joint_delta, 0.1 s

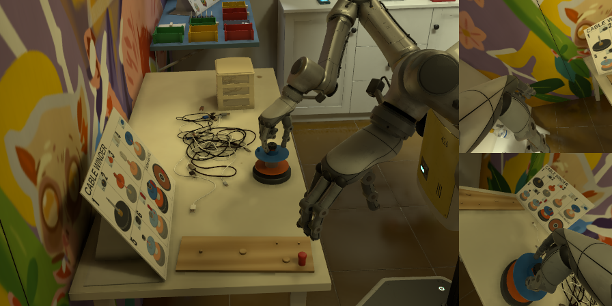R joints 135 82 -143 143 53 -33 78, 514 -214 110, 0 0 -100, 91 42 0, 26, tips 14 21 134, 16 80 136, 7 47 80, -11 43 72. L joints 110 103 -67 99 -90 100 -137, 476 452 367, 1 0 -100, -91 -42 0, 104, tips 9 10 133, 25 -112 135, 6 -113 135, -11 -113 131. Torso joints 479. Base. Camera 636 1067 838, 1 -86 -50, -100 1 -3

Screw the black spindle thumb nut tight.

R497509508492537520432499t500500499i500500500m500499499r500500499 L501499501499500502500500 T499 B500500500
